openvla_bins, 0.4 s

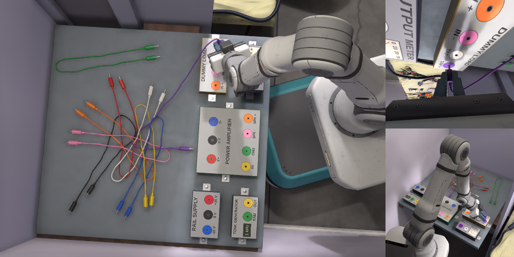R 80 -247 1383, -24 -51 82, -93 36 -4, 11. Base. Camera 1427, -1 -10 -100

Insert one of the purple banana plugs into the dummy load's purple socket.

128 128 135 128 128 128 0 128 128 128
